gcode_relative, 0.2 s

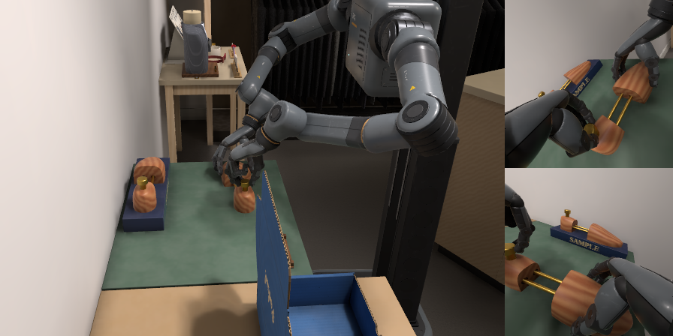R 464 42 29, -6 42 -91, 99 13 0, 76, tips 17 1 124, 28 93 125, 6 94 125, -17 93 121. L 438 209 84, -1 1 -100, -95 30 1, 17, tips 17 -30 123, 25 -63 124, 6 -64 124, -13 -40 61. Base. Camera 475 1337 703, -4 -89 -46, -100 4 2

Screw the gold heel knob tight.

T1 G91 G1 X0.0 Y0.0 Z0.0 A0.0 B0.0 C0.0 S61.4
T1 M100 (ring) 0.0 1.0 0.1
T2 G91 G1 X0.0 Y0.1 Z-0.1 A0.0 B-0.2 C-19.4 S1.6
T2 M100 (thumb) 0.6 2.4 2.1
T2 M100 (index) -0.1 -0.9 0.0
T2 M100 (middle) 0.0 -1.4 1.0
T2 M100 (ring) 0.0 0.0 -1.1
